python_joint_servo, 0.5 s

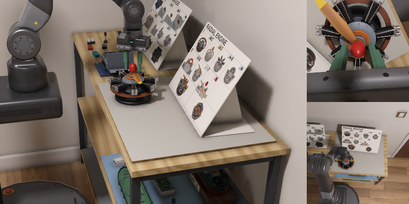R joints 3 28 106 0 46 -63, 442 -86 137, 0 0 -100, -86 50 0, 38. Torso joints 463. Base. Camera 67 -1748 836, 24 86 -44, 97 -26 1
arm.servo_j([0.054, 0.493, 1.842, 0.000, 0.804, -1.098])
arm.gripper.move(0.038)
torso.move(0.463)
base.move(0.000, 0.000, 0.000)

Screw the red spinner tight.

arm.servo_j([0.051, 0.493, 1.845, -0.006, 0.800, -2.221])
